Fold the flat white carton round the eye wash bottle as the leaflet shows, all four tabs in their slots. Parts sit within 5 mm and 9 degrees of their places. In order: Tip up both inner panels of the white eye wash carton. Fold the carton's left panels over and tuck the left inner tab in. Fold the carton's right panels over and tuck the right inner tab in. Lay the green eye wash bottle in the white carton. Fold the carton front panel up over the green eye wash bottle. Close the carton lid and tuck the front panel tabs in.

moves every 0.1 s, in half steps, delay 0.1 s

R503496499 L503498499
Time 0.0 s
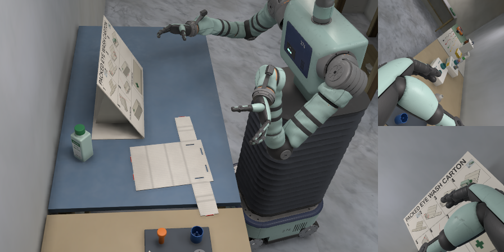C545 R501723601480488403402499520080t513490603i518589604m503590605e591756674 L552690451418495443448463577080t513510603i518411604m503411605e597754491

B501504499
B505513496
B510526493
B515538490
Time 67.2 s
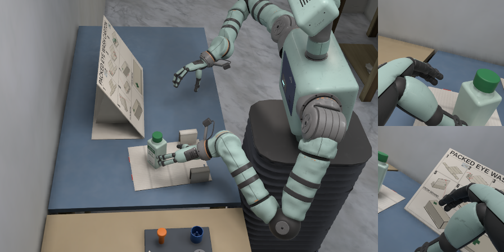C545 R517749557473585454411460478072t512497604i518582606m504581606e579707649 L504754479446561558574500568071t513503605i518419605m503418605e590758418

hold
R469500469496490490500 L498500484488510504500
R441502439490480480500 L497502468476518505500
R452502425491478478500 L495504460472520507500
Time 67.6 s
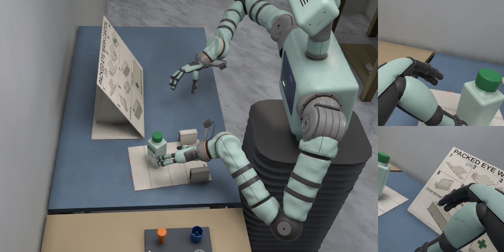C545 R512750553480585451410464474072t512497604i518582606m504581606e575708647 L504755477448564557577506564071t513503605i518419605m503418605e590756416

R472504425491478478500 L495502460470522507500
R476506431490478478500 L499500468472522507500e491432436
R469506435490478478500 L501500472474520507500e462376413
R469506443490482482500 L499500472478516506500e460368425
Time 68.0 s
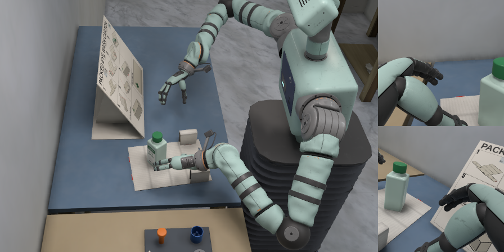C545 R505752536504582444411478461072t512497604i518582606m504581606e558707637 L502756469453573549585522548071t513503605i518419605m503418605e591746404

R473504455492486486500 L497500472482512504500e477406457
R481504460494486486500 L498500478484510504500e489438476
R479504462496488488500e447440435 L502500480484512504500e492450482
R469502459496490488500e469522453 L500498478482514504500e496454484
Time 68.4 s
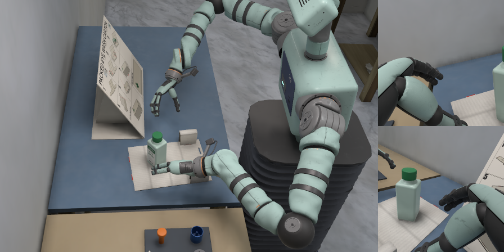C545 R499753525522577441414487450072t512497604i518582606m504581606e542693621 L502757463455579542588532534071t513503605i518419605m503418605e585721392

R467504453494488486500 L499500476480514506500e498458488
R469506449490482482500 L498500480482512506500e496462490
R463508441490480480500 L500498490490508502500
R460510431488480480500
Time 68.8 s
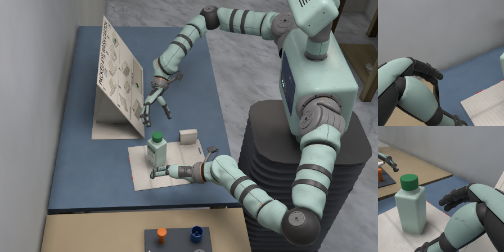C545 R492755515537571441419494442072t512497604i518582606m504581606e539708614 L501758458456582536590538523071t513503605i518419605m503418605e585714390

R460510427490482482500
R467508435492488486500
R483502464 L502496502
R498500492500500498500
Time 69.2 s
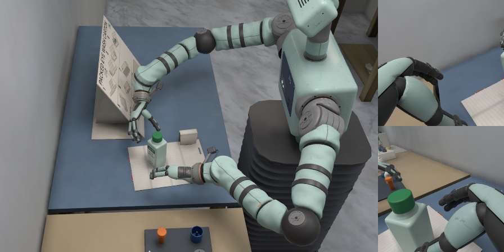C545 R484757500553561442426500433072t512497604i518582606m504581606e533719591 L501758458456582536590538522071t513503605i518419605m503418605e585713389

hold
hold
hold
hold
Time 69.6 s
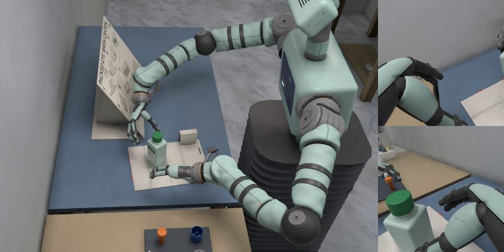C545 R484757500553561442426500433072t512497604i518582606m504581606e533720588 L501758458456582536590538522071t513503605i518419605m503418605e585713389

R502496504 L502498502
hold
hold
R514510492
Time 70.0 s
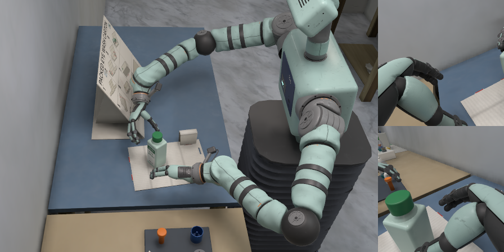C545 R484757500553562442426500433072t512497604i518582606m504581606e533719589 L501758458456582537590538522071t513503605i518419605m503418605e585713389

R526522481500502502500
R527524477
R522518479498502500500
R520516480
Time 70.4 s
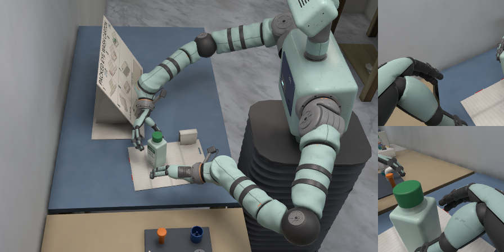C545 R489762495552562441425500434072t512497604i518582606m504581606e534723588 L501758458456582537590538522071t513503605i518419605m503418605e585713389

R518516484t500503500i500498500m500498500
R518514486t500505500i500496500m500496500
R516512488t500505500m500496500
R510506492t500505500i500497500m500495500
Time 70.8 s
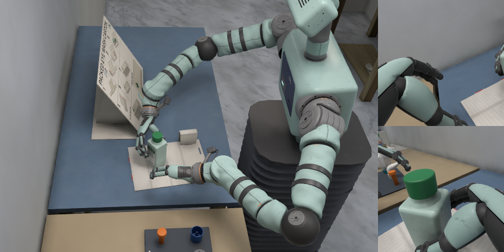C545 R492766492552561441425500434066t513500604i518579606m504579606e535725587 L501758458456582537590538522071t513503605i518419605m503418605e585713389

Rt500505500i500497500m500495500
Rt500505500i500497500m500495500
Rt500505500i500497500m500495500
Rt500505500i500497500m500495500
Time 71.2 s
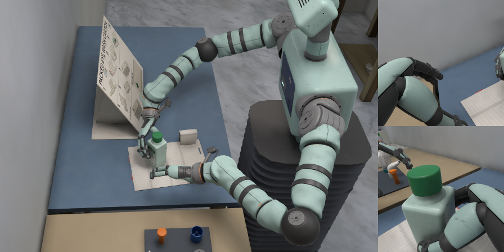C545 R492767491552561441425500434056t513505604i518575606m504573606e535726586 L501758458456582537590538522071t513503605i518419605m503418605e585713389

Rt500505500i500497500m500495500
Rt500499500i500497500m500495500
Rt500499500i500496500m500495500
Rm500499500
Ri500496500
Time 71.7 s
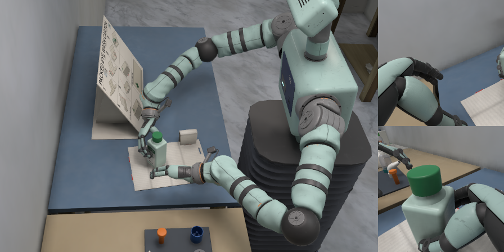C545 R492767491552561441425500434050t513506604i518570606m504567606e535726586 L501758458456582537590538522071t513503605i518419605m503418605e585713389

Ri500496500
R504488502i500496500
R504480502i500495500
R502466502t500505500i500498499m500498499
R502456502502498500500t501514499i500493499m500495499
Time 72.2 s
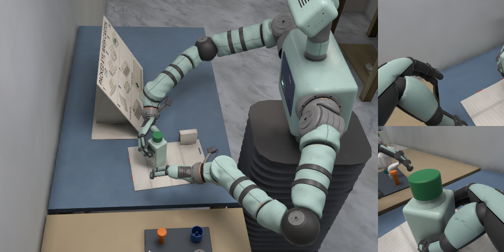C545 R493764491552562441425500434048t512506604i518566606m504568606e534723587 L501758458456582537590538522071t513503605i518419605m503418605e585713389

R504462502506486506500t502522497i500489498m500493498
R506470500510474512500t502522497i500487498m500493498
R508474498512468514500t503522496i500485497m500491498
R508474498514468514500m500490498
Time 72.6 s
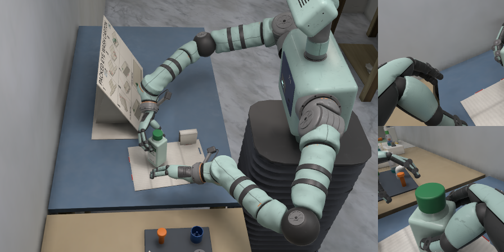C545 R493758491555566449432500427044t512509604i518566605m504567605e533719586 L501758458456582537590538522071t513503605i518419605m503418605e585713389

R508474498512468516500t503521497
R508474500510466518500
R510474500510466518500
R510474498508468518500
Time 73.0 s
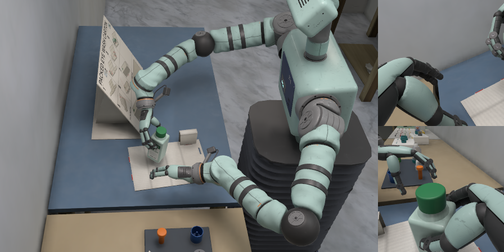C545 R494753491556578472456500410043t512509604i518565605m504565605e530712576 L501758458456582537590538522071t513503605i518419605m503418605e585713389

R512476498508468518500
R516480500506468518500
R518482500504468518500
R520484500504468518500e498478478
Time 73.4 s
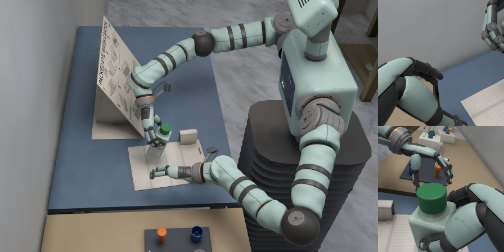C545 R496750491550586487476500403043t513509604i518565605m504565605e530709572 L501758458456582537590538522071t513503605i518419605m503418605e585713389

R522484502504468520500e498480484
R522486502502468520500e500488488
R524490503500468520500e500494490
R526492503498468520500e498496494
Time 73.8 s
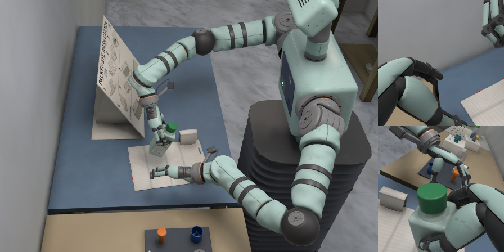C545 R500748492538592500501500400043t513509604i518565605m504565605e529705569 L501758458456582537590538522071t513503605i518419605m503418605e585713389

R524492503498468518500
R524494503496468518500
R524494503494466518500
R526496505494466518500
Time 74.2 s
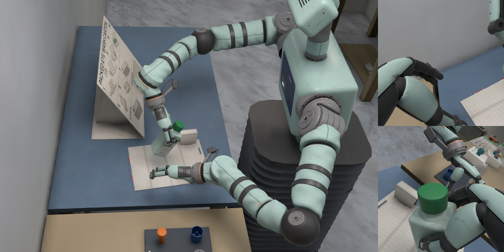C545 R504748492524597506525500403043t513509604i518565605m504565605e529705569 L501758458456582537590538522071t513503605i518419605m503418605e585713390

R526496505494468518500
R524496505492468518500
R524496505490468518500
R524498505490468516500
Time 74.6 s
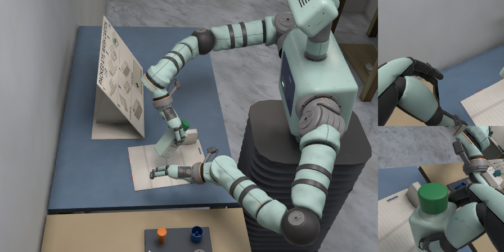C545 R509748492506600504552500414043t513509604i518565605m504565605e529707572 L501758458456582537590538522071t513503605i518419605m503418605e585713390

R524498505490468516500
R524498505488468516500t500523496i499487498m500493498
R524498507486466514500
R522500506486466512500
